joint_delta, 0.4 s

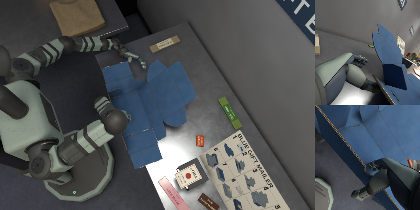R joints 112 0 48 117 52 16 23, 384 -33 829, -29 1 -96, 96 -5 -29, 81, tips 13 -6 103, 18 89 104, 4 89 105, -10 91 102. L joints 59 40 90 43 -5 -60 -33, 590 198 858, -23 -94 -24, -97 24 0, 75, tips 13 4 104, 17 -84 105, 3 -84 105, -11 -84 102. Torso joints 731. Base. Camera 338 -502 2097, 20 33 -92, 90 -43 4

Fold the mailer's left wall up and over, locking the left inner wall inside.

R489506495492488489483499t500501500m501498502r500500500 L556428423468582483560499t500500500i500500500m500500500r500500500 B500500500
